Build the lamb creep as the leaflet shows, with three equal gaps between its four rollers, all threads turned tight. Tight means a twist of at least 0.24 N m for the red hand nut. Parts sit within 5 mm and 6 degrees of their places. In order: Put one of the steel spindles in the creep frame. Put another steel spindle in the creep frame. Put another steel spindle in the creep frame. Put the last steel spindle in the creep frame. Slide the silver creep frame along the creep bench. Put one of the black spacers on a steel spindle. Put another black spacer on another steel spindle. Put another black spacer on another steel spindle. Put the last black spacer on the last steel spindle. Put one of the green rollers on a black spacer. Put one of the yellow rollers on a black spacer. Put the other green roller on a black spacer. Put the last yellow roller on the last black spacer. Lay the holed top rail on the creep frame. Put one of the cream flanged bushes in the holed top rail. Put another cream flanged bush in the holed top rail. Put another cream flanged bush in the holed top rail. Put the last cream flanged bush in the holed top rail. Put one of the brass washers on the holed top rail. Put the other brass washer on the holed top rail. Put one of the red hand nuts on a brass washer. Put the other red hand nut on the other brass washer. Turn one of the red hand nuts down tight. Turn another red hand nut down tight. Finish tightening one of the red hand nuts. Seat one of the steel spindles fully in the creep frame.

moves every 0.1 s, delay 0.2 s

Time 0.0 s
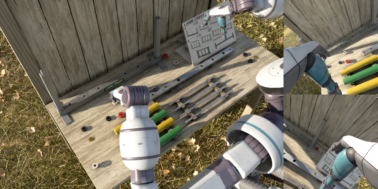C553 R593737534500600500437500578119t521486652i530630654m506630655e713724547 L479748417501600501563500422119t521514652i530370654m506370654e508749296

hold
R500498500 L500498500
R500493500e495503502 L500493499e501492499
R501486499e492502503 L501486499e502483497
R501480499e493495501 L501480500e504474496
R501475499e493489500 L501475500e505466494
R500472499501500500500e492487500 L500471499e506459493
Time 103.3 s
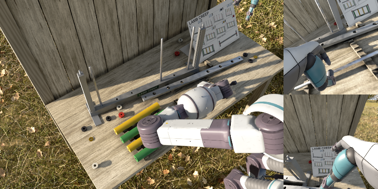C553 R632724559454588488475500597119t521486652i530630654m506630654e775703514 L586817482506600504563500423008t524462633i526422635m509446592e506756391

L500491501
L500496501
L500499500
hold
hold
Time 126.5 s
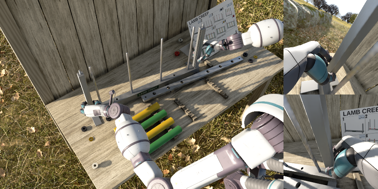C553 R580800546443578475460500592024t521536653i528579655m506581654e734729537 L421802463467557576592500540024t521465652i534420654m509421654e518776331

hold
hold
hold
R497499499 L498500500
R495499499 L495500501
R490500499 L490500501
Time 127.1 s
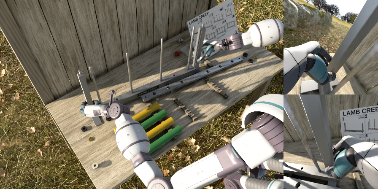C553 R581800546443579475461500592023t522536653i533578655m507581654e734729537 L421802463467557576592499540024t521465653i534421654m509422653e518776331

R486500499 L485500502
R482500498501500500500t506539484m500486495 L481500503
R481500498e484502505 L481500503500501501500
R482500498e484501505 L482500502
R484500499500500501500 L484500501
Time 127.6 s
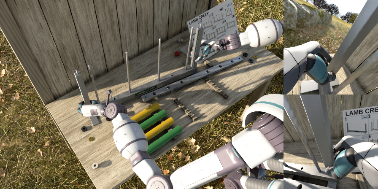C553 R575800546443579476461500592023t522535653i533578655m506580654e729730539 L415802464468556576592499539024t521466653i533421654m509422653e516776334

R485500499 L485500501
R487500499 L488500501
L492500500
R494500499 L495500500
hold
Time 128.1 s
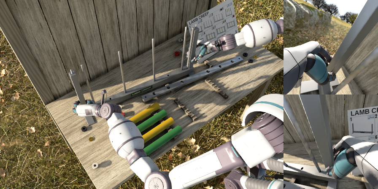C553 R571800545443578476462501592023t522535653i533578655m506580654e724730540 L410802465468556576592499539024t521466653i533421654m509422653e515775337

hold
R494500501t507540484 L495500501
R490500503 L492500502
R486500505 L488500503
R482500508 L485500504
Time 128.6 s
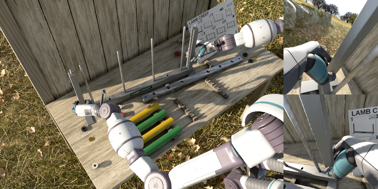C553 R569800546443578475461501592023t522534653i533577655m506579654e723731540 L409802465468556576592499539024t521466653i533421654m509422653e515775338

R478500510501499500500 L482500506500499500500
R476500511e478498506 L481500506e494496515
R475500512501499500500 L480500505499498500500e494496515
R475500512500499501500 L481500504e495497515
R475500512501498501500 L482500502500498501500t505460484m499516493e497498514
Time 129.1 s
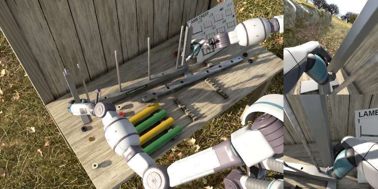C553 R559800551444579475460501591023t522534653i533577655m506579654e714730543 L400801467467557575591499541024t521465653i533421654m509422653e513774344

R475500511 L482500501500498501500
R474500511501498500500 L483500499500498501500
R474500511500498500500t508541483i496472488m500488495 L484500498500498500500
R474500511501498501500 L485500497500497500500
R475500510501498501500e476498502 L485500496
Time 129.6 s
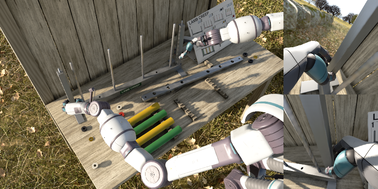C553 R549800556445579472456501590023t521534653i530577654m506579654e703729544 L392801467465557575590499544024t521466653i533421654m509422654e511773350

R475501510500498500500i500473489e475496502 L485500495499497501500
R474501510500498500500e474496502 L484500495499497501500
R474501510501498500500e474497501 L484501495500497500500
R474501510501498500500e474497500 L485501495500497500500
R474500510e473496500 L485500495
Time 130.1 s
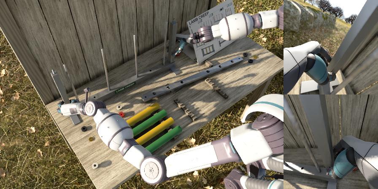C553 R538800561446579470452500588023t522534653i532577655m506579654e692727545 L386801465461557573588499548024t521466653i534421654m509422654e510772354

R473500509500498501500 L485500495499497501500
R474500509 L485501495
R474500509501498500500 L486501496500497500500
R477501508501498500500 L487501496
R481501506 L490500497500498500500
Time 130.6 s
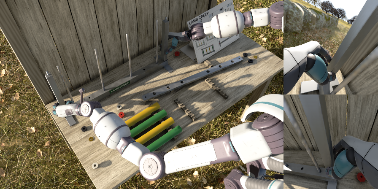C553 R526800565447579468448501586023t522534653i532577655m506579654e679724545 L379801462458557571586499552024t521465653i534421654m509422654e509771358

R486500504 L493500498
R490500503e489497499 L495500499
R492501502500500501500e492497499 L496500499
Rt510542483e495500499
hold
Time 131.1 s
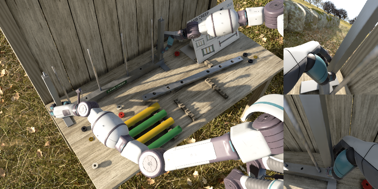C553 R523800566447578467447501585024t522534653i532577654m506579654e673722544 L377801462457557570585499553024t521465653i534421654m509422654e509770360

hold
R500500500500500500500 L500501500
hold
Ri497472488
hold
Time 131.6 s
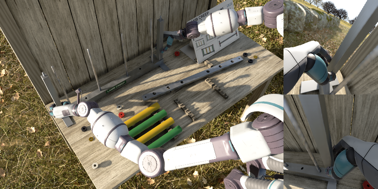C553 R522800567448578466447501585024t522534653i532577655m506579654e673721544 L376801461457556570585499553024t521465653i534421654m509422654e509770360

R499500500t508536487i497475490m501490496 Lt504466487i498517494m499514495
R498500500t504516496i499490497m500496499 L499500500t501485496i499507498m500506498
R497500500t501500500i501500500m499500500 Lt500501500i499500500m500500499
R497500500501501500500t500499500i501501500m500501500 Li500499500m500499500
Ri501501500 Lt500501500
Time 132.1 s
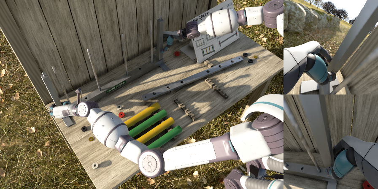C553 R522800567448578467447500585025t522533653i531578655m506580654e672722544 L376801461457557570585499553026t521466653i534420655m509421654e509770360

Rt501501500i500501500m500501500 Li500499500m500499500
Rt501499500i500502500m500503500 Lt500501500i500498500m500498500
Rt501496500i500507500m500506500 Lt500505500i500494500m500494500
Rt500493500i499510500m500509500 Lt500509500i500491500m500490500
Rt500493500i498510500m500508500 Lt500506500m500492500
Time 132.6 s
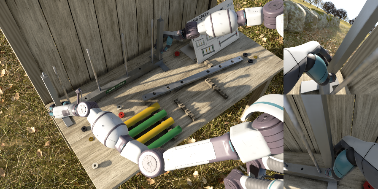C553 R521800567447579468447500585035t522529653i532583655m506585654e672722544 L376801462457557570585500553035t521471653i534415655m509416654e509770360

Rt499497500 Li500496500
hold
Lt500499500
hold
hold
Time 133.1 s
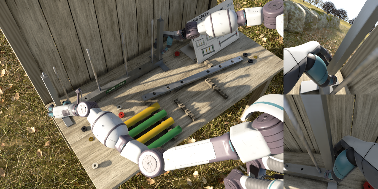C553 R521800567447579468447500585047t521524653i530591655m506591654e672722544 L376801462457557570585500553045t521475653i534410655m509410654e509770360

L500500499
R501499501
R505492503 L504499493
R510483507 L510497486
R516473511 L516495478
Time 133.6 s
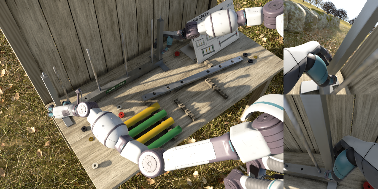C553 R522799567447579468447500585046t521524653i530591655m506591654e673722544 L377801461457557570585500553044t521474653i534410655m509410654e509770359

R519467513e520474504 L519494473
R519466513500501500500e518474504 L517495475500500500500
R517470510500502499500 L513496480
R527472504500503497500 L509499486e501497478
R540468496501505497500 L507499491e501496484
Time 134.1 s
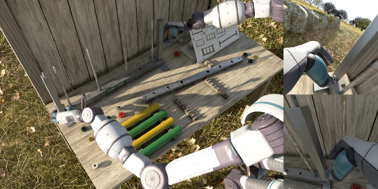C553 R532783573447579469449500586046t521524653i530591655m506591654e683711546 L386799448456557570585500553044t521474653i534410655m509410654e512772342

R552465492501505497500 L504498494
R556466489501504497500
R556468490500503497500e555483494
R554469490500503498500e554483491
R554469490500503497500e554484488
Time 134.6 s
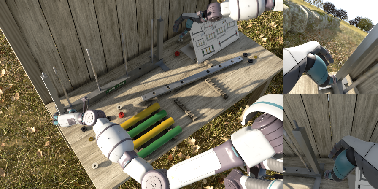C553 R556767570448582475456500590046t521524653i530591655m506591654e709702545 L387798446457557570585500553044t521474653i534410655m509410654e512771337

R555467490500503497500e554486485
R556467490500502498500e554489482
R557469490500502498500e554493480
R555468490500502498500e552494477 Le500498501
R555470491500503497500
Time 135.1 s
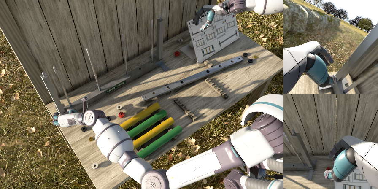C553 R588749566449584480462500593046t521524653i530591655m506591654e738696537 L387798446457557570585500553044t521474653i534410655m509410654e512770337

R555468491500503497500
R555468490500503497500
R556468490500503497500
R555468490500503497500
R548472492501503497500
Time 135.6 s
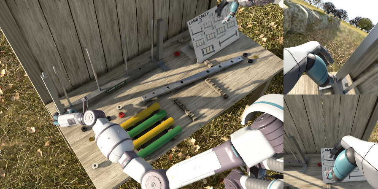C553 R614734562451586483468500595046t521524653i530591655m506591654e763698524 L387799446457557570585499553044t521474653i534410655m509410654e512770337

R538477493501503497500
R526485496500504497500
R515491497500504497500
R506496499
R501498500
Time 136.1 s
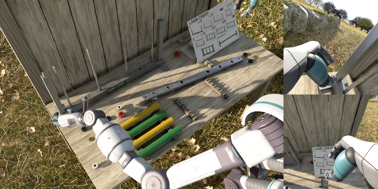C553 R632724559453588488475500597046t521524653i530591655m506591654e775701514 L387799446457557570585500553044t521474653i534410655m509410654e512770337

hold
hold
hold
Lt500503501i499496501m500503499
Lt500513502i497484502m498518488
Lt500527501i495474501m498530469
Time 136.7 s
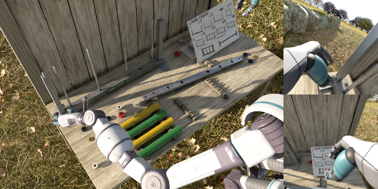C553 R632723559454588488475500597046t521524653i530591655m506591654e775701514 L387799446457557570585500553046t521476654i533407655m509411653e512770337

Lt501532499i491471498m499532451
Lt501527497i491476496m501517454
Lm501505472
Lt500506498m501501488
Lm501500496
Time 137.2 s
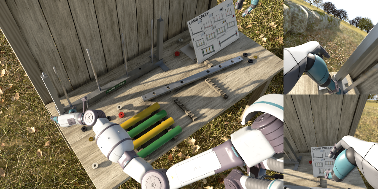C553 R632723559454588488475500597046t521524653i530591655m506591654e775701514 L387799446457557570585500553083t522512653i523371653m508445597e512770337

L501500500t499496501i499501500
L512500502500502500500t499492501i499504501m500500499
L526499504499505501500t500489502i500507502
R501500500 L544498506498509501500t500488500i500509501
L558496508498512501500t500489500i500511501e507493460
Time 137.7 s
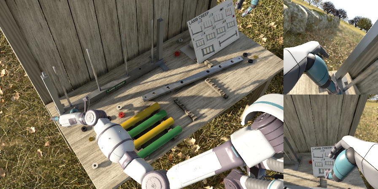C553 R632724559454588488475500597046t521524653i530591655m506591654e775701514 L394799447459557571587501549073t521504653i522376654m509446593e513771334

L568497511498514501500t500490500i500511500e506489458
L570498512498515501500t500491500i500510500e506487461
L570498512498516501500t500491498i500510500e506486466
L569497512498516501500t501490491i500511495e505485469
L570497512498516501500t502489484i501511489e504485473
